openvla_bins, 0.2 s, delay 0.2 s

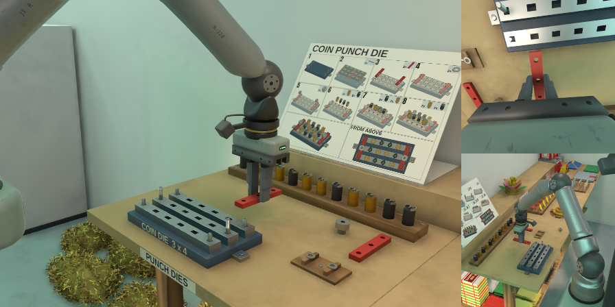R 56 79 895, -1 96 29, -67 -22 70, 21. Base. Camera 405, 1 -96 -29

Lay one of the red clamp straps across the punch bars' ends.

93 119 132 128 127 128 0 128 128 128
